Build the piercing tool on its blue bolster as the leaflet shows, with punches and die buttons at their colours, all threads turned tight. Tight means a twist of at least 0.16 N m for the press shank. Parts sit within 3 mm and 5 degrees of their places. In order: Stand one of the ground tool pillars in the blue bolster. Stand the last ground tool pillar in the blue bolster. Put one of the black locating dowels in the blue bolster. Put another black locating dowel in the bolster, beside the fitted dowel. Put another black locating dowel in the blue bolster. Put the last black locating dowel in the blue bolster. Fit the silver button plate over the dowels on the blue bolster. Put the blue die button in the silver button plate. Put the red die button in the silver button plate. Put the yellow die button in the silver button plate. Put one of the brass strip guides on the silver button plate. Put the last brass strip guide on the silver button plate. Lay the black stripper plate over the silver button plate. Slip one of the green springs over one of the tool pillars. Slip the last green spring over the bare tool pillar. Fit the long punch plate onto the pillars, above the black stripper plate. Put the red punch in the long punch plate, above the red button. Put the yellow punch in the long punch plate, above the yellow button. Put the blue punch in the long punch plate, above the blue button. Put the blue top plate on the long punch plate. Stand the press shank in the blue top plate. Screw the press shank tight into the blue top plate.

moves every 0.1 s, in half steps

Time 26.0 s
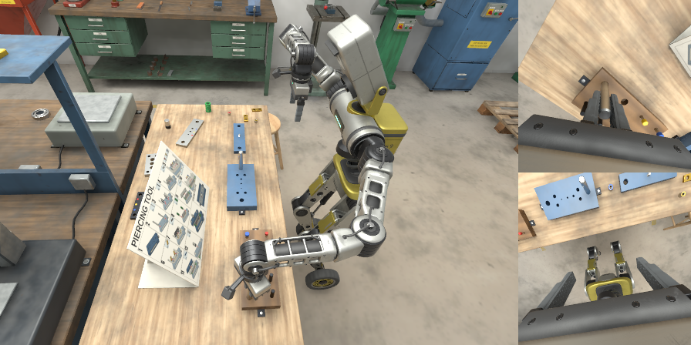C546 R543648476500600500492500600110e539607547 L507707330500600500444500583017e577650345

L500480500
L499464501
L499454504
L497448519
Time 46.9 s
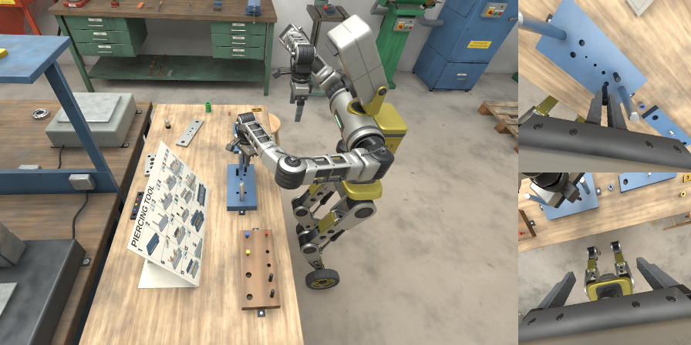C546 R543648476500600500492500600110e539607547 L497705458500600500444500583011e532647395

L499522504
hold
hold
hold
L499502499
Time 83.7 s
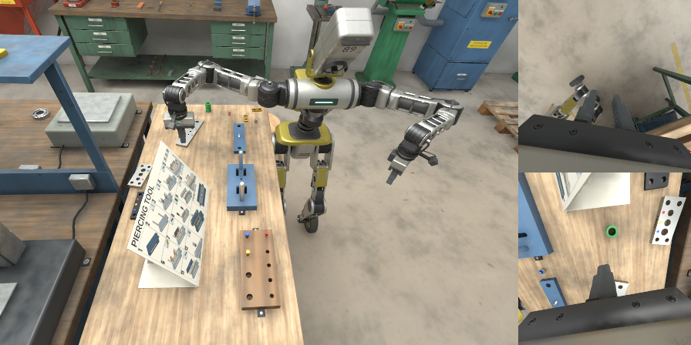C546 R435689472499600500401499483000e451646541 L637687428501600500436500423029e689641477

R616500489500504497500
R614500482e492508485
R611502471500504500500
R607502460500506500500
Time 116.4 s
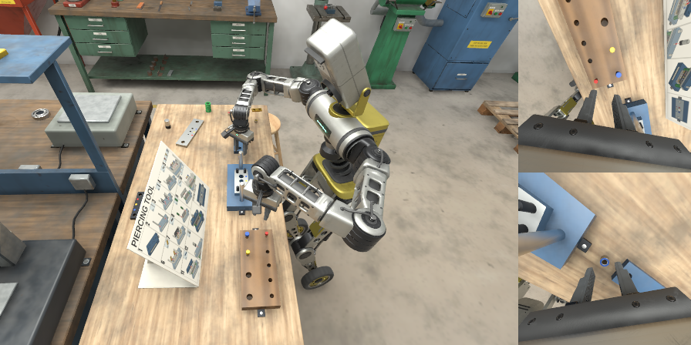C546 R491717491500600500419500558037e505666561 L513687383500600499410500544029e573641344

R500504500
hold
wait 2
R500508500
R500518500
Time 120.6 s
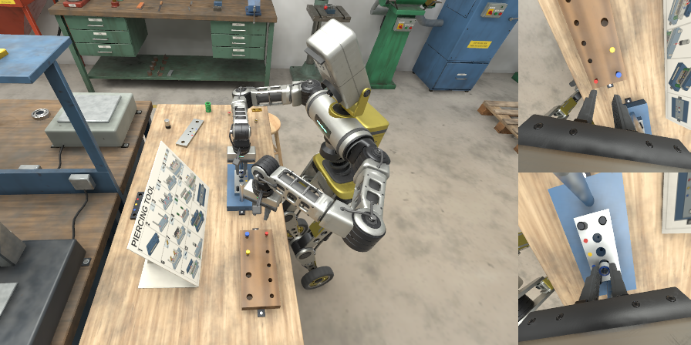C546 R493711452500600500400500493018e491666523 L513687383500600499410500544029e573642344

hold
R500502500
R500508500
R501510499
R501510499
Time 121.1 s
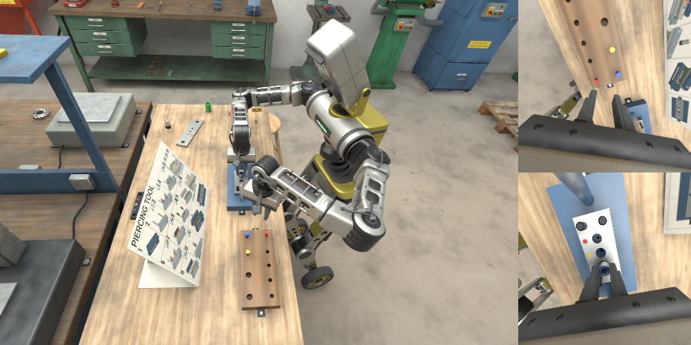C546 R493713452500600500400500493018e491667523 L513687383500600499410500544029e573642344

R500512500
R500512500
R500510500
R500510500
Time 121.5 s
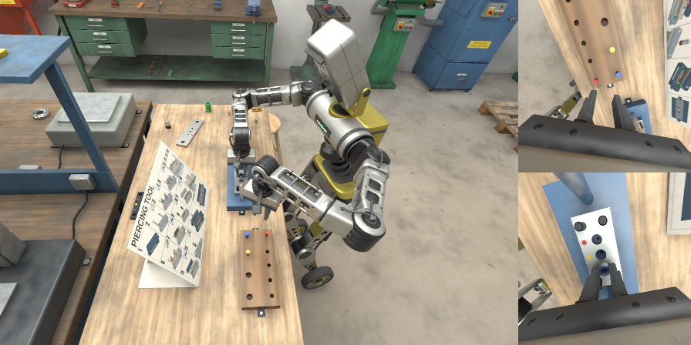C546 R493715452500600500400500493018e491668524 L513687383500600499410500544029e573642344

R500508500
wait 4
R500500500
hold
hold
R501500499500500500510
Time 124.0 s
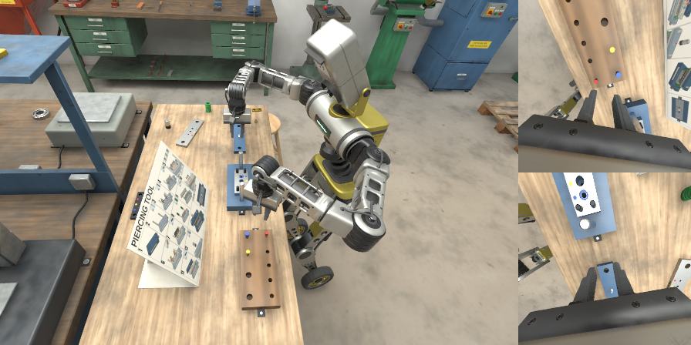C546 R487691490500600500400500493030e500651556 L513687383500600500410500544029e573642344

R479500611
R479500611501500501500
R479500611
R481500613
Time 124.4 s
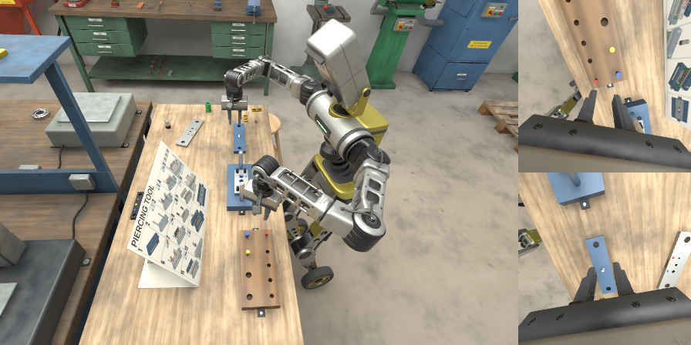C546 R482691513500600500400500493030e515651574 L513687383500600500410500544029e573642344

R479498611
R479498611
R479500611
R479500611500500500503
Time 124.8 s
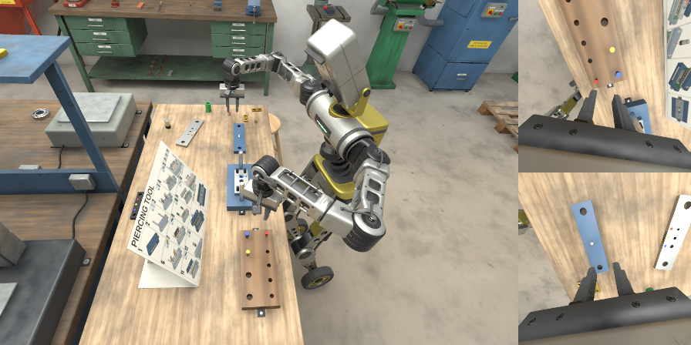C546 R478691537500600500400500493030e529651583 L513687383500600500410500544029e573642344

R479500611
R479500611
R479500611
R481504610
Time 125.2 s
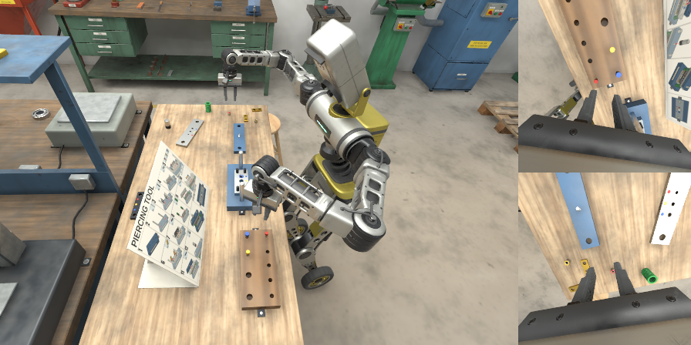C546 R474691561500600499400500493033e539649587 L513687383500600500410500544029e573642344

R479512608
R483536596503500500500
R486568571
R492590544
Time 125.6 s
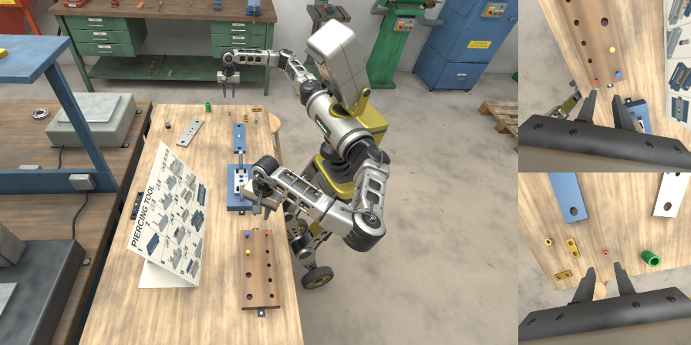C546 R470701579501600500400501493033e541649588 L513687383500600499410500544029e573642344

R495594520
R499580504
R500558497
R501534499
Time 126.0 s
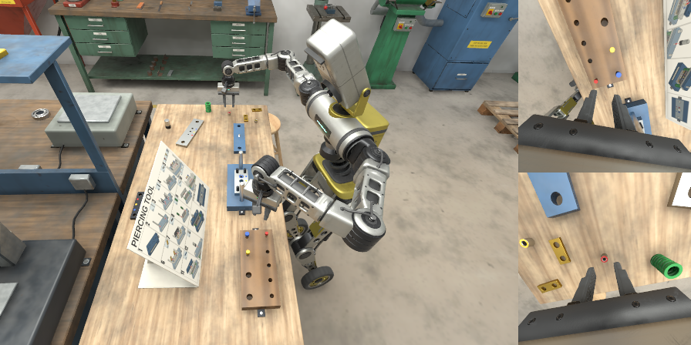C546 R470716581501600500400501493033e541649588 L513687383500600499410500544029e573642344

hold
hold
hold
hold
R500510497
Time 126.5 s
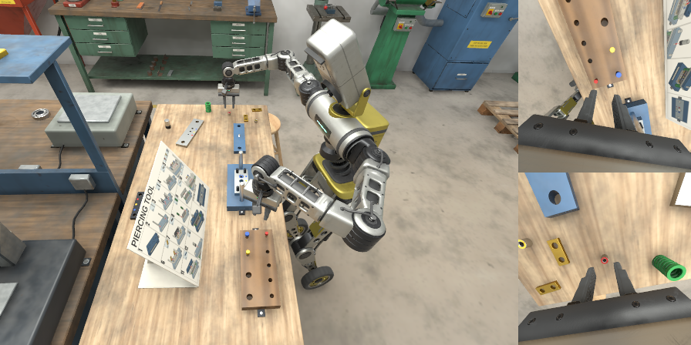C546 R470717581500600500400500493033e541649588 L513687383500600499410500544029e573642344

R498520496
R498530496
R498534496499500501500
R500532497
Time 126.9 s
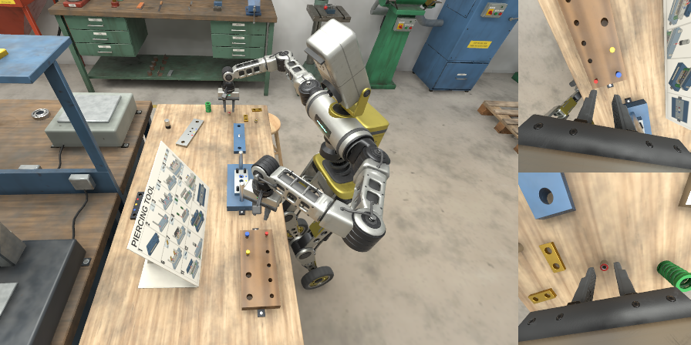C546 R470723580500600500400500493033e540650588 L513687383500600499410500544029e573642344

R500524500
R501514501
hold
hold
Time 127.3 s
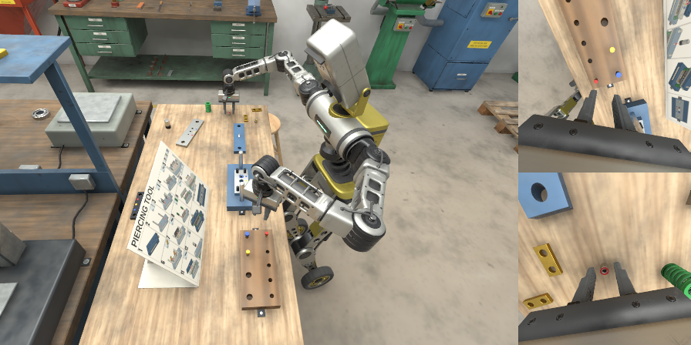C546 R470726580500600500400500493033e539650588 L513687383500600499410500544029e573642344

R500498500500500500467
hold
hold
hold
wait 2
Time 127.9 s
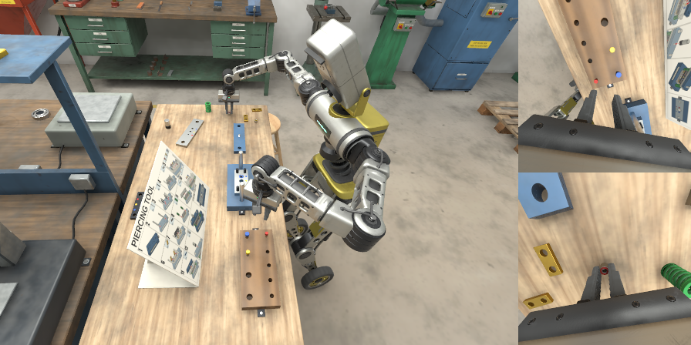C546 R470726580500600500400500493015e539650588 L513687383500600499410500544029e573642344

R500486497
R501470493
R503448479
R507434463
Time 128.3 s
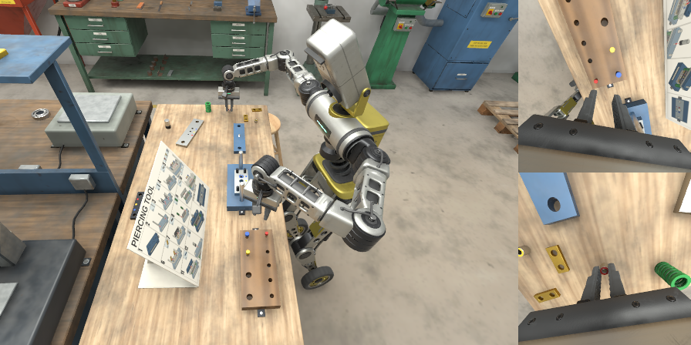C546 R471718577499600500400499493015e541649588 L513687383500600499410500544029e573642344

R508426444
R505428429
R501446414
R497470400
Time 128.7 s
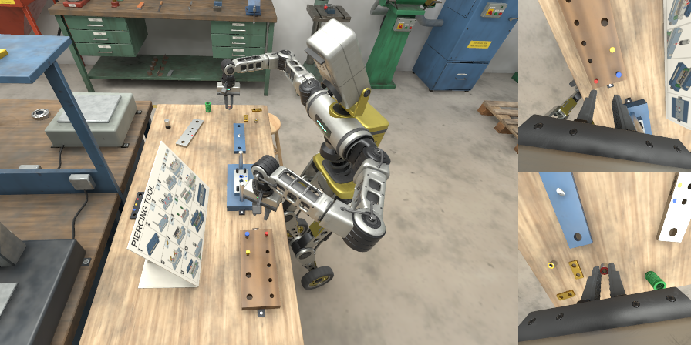C546 R471705561499600500400499493015e540649588 L513687383500600499410500544029e573642344

R493490393
R492498390
R492500390
R491500389
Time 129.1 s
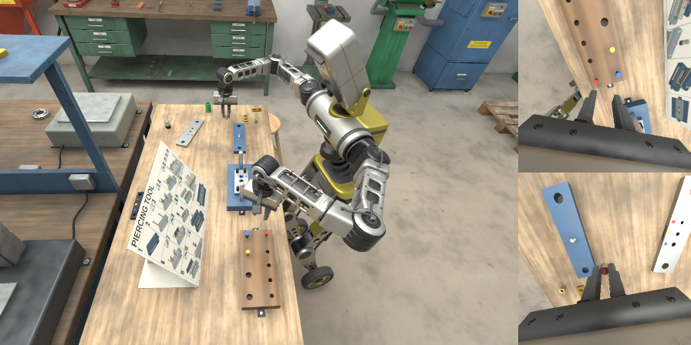C546 R470704537500600500400500493015e528653583 L513687383500600499410500544029e573642344

R491500391e432516456
R491502391e433510452
R491500391
R492500390
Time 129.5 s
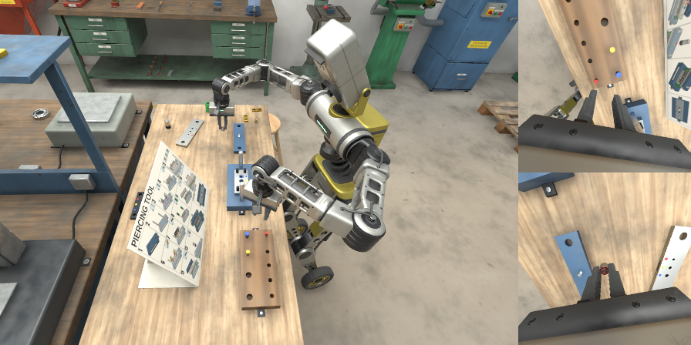C546 R468704514500600500400500493015e514656572 L513687383500600499410500544029e573642344

R492500390
R494500391
R497500391
R505500391
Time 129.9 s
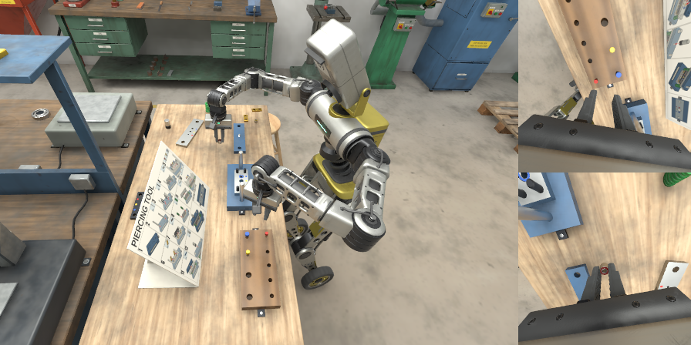C546 R467704491500600500400500493015e501659557 L513687383500600499410500544029e573642344

R517500393
R528500395
R538500399e471500422
R548500403e477500425
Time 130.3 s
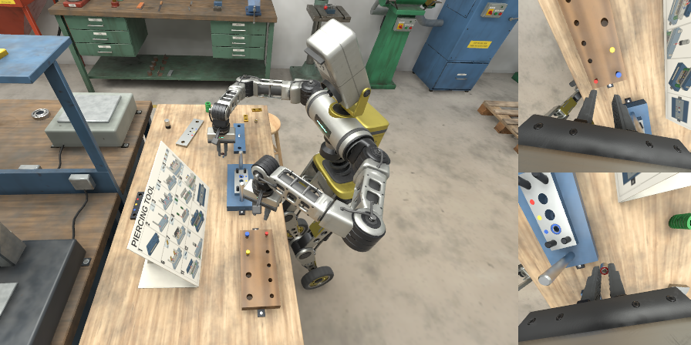C546 R474704469499600500400499493015e493660539 L513687383500600499410500544029e573642344

R558500407e483504427
R564500412e487506426
R567500415e491504421
R567502418e495504420
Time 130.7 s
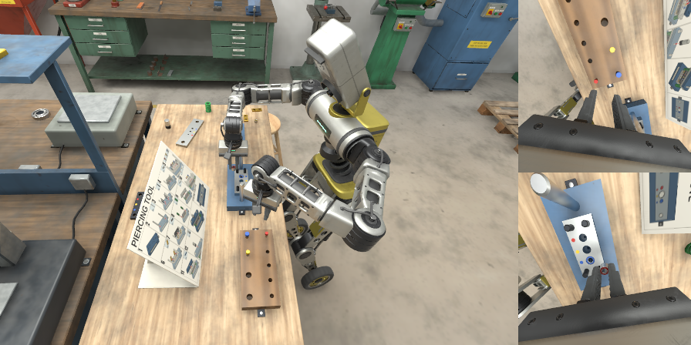C546 R487704450499600500400499493015e490661523 L513687383500600499410500544029e573641344

R555514425e500508426
R540528439e503512440
R523534464
R508532483
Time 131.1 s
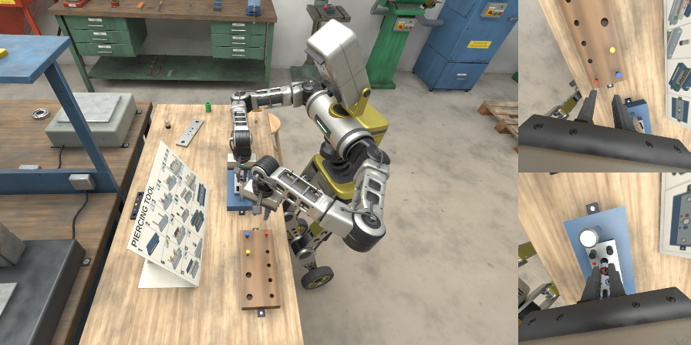C546 R495710439499600500400499493015e490663511 L513687382500600499410500544029e573642344

R501520496
hold
hold
R499500501
R499504501
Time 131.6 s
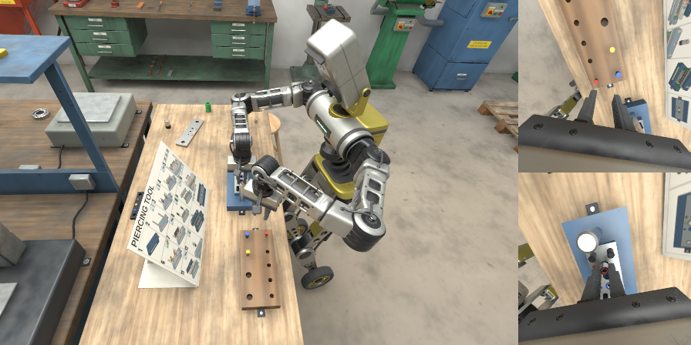C546 R494711439499600500400499493015e491665511 L513687383500600499410500544029e573642344

R500508500
R500510500
R500510500
R500510500
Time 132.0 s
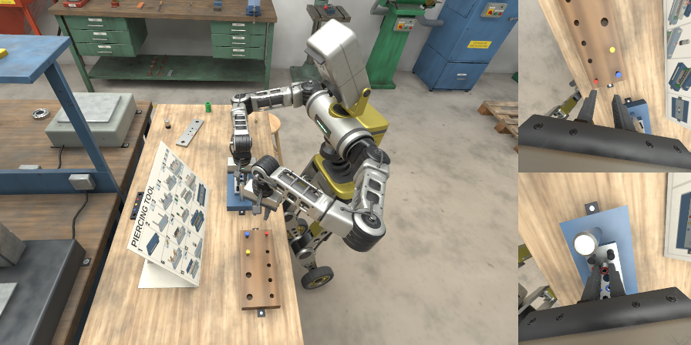C546 R494714439499600500400499493015e491666511 L513687383500600499410500544029e573642344

R500510500
R500510500
R500510500
hold
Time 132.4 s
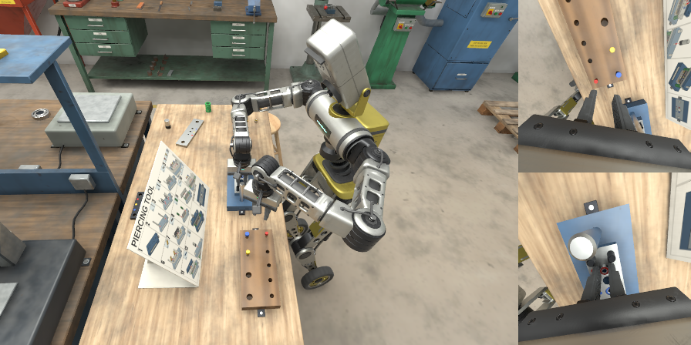C546 R495716439499600500400499493015e491667511 L513687383500600499410500544029e573642344

hold
hold
R500500500501500499510
R500500500501500499508
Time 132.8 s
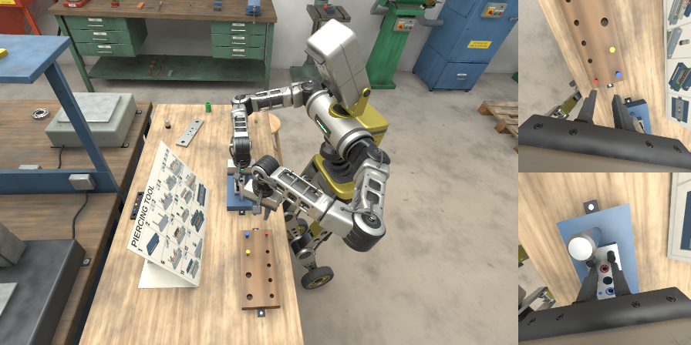C546 R495716439500600500400500493025e491667511 L513687383500600499410500544029e573642344

hold
hold
R500492500
R500478500
R500454500
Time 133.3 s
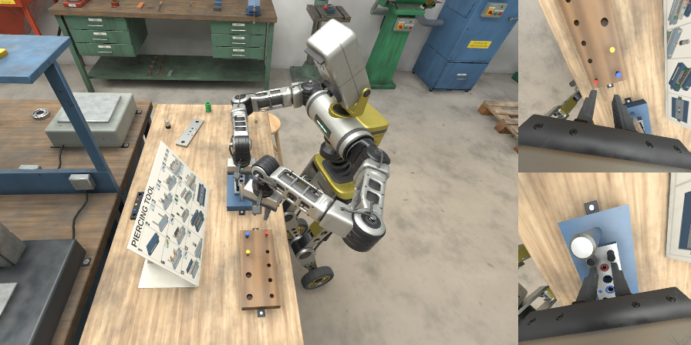C546 R494714439500600500400500493023e491666510 L513687383500600499410500544029e573642344

R500430500
R499414510e492442506
R498408528500504500500e491426524
R497424557500510500500e492436556
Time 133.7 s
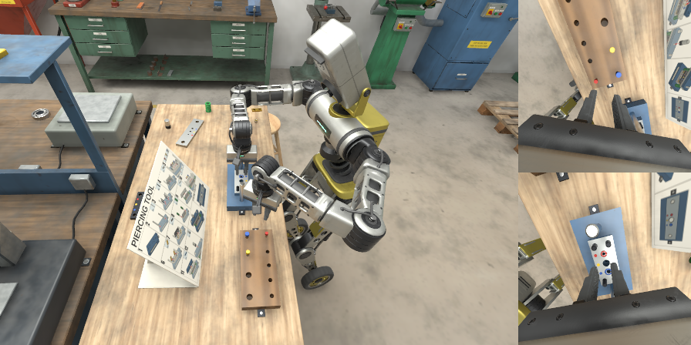C546 R494697441500600500400500494023e489655512 L513687382500600500410500544029e573641344

R497456586500514500500e499468584
R497484606500516500503e506494603
R496496613500516500500e515502611
R496502613501518499500e525504612
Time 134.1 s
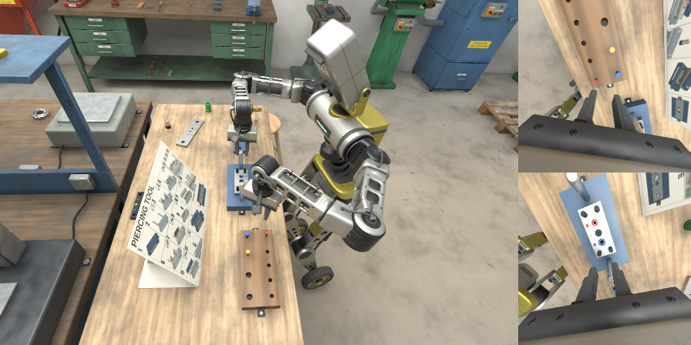C546 R494691462499600500400499505026e491651533 L513687383500600500410500544029e573642344

R496502613501518499500
R496502613501518499500
R496502613501518499500
R496500613501518499503
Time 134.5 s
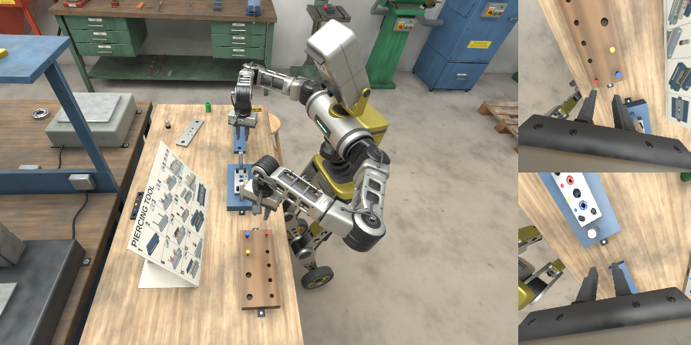C546 R493691486500600500402500518026e500652556 L513687383500600500410500544029e573642344

R496500613501518499500
R499500613500516500500
R502500613501516501500
R506500612503518500500
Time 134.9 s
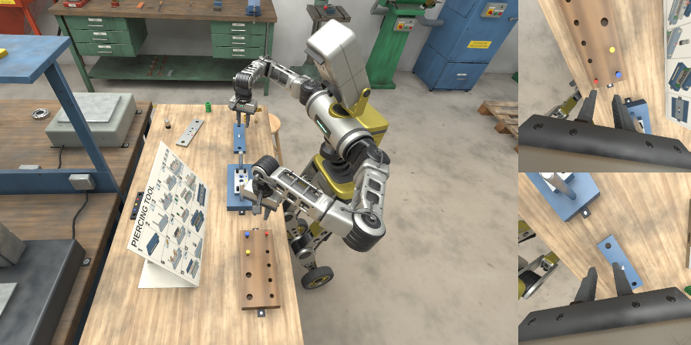C546 R493691510499600499405500530029e518652576 L513687383500600500410500544029e573642344

R513500610501518499500
R519500610500518500504
R525498609500518500500
R530500609501516499503
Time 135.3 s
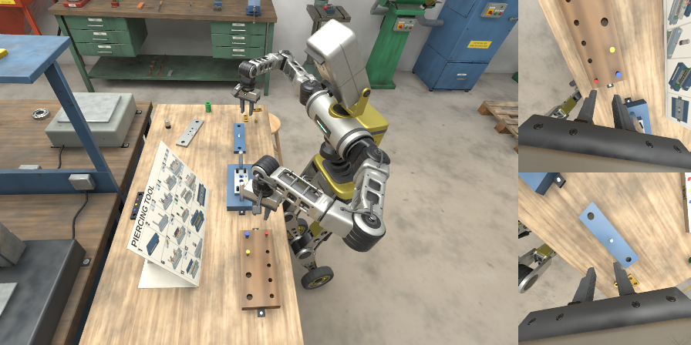C546 R496691533500600499410500543033e542649588 L513687383500600500410500544029e573642344

R534500608501516499500e616494525
R536506606501518501500e611500512
R536514603501518501500
R532536589501514499500
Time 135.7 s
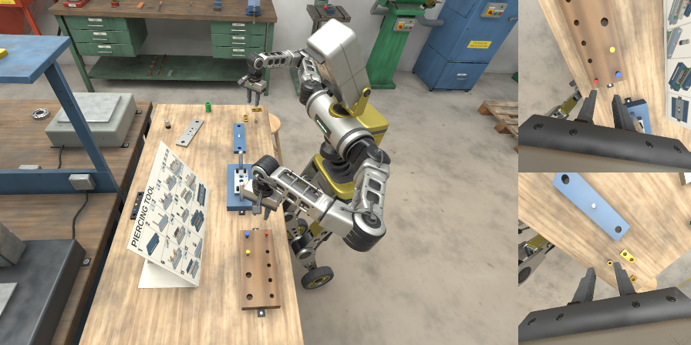C546 R504692556500600500416500554033e566648592 L513687383500600500410500544029e573641344

R524568565501510499503
R514588540501506499500e538498497
R506592520e511502500
R500578506501502501500
